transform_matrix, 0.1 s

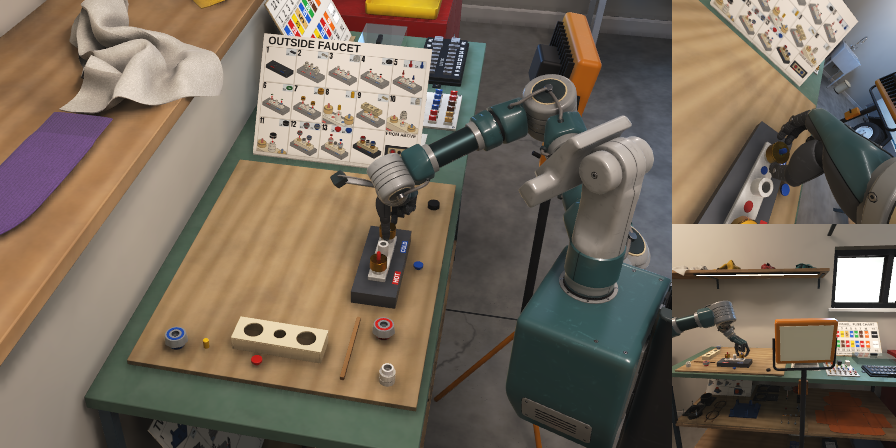R 529 -296 90, -1 -2 -100, 37 -93 1, 38, tips 16 20 125, 24 73 126, 6 73 126, -10 40 66, -22 39 60. Base. Camera -121 940 1152, 42 -67 -60, -85 -53 0
matrix: 0.929 0.369 -0.011 0.529 0.369 -0.929 -0.019 -0.296 -0.017 0.014 -1.000 0.090; gripper: 0.038; thumb: 0.016 0.020 0.125; index: 0.024 0.073 0.126; middle: 0.006 0.073 0.126; ring: -0.010 0.040 0.066; little: -0.022 0.039 0.060
base: 0.000 0.000 0.000

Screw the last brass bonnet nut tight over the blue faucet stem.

matrix: 0.641 0.767 -0.009 0.529 0.767 -0.641 -0.013 -0.297 -0.016 0.002 -1.000 0.089; gripper: 0.037; thumb: 0.016 0.021 0.125; middle: 0.006 0.073 0.125; ring: -0.010 0.041 0.065; little: -0.021 0.038 0.059
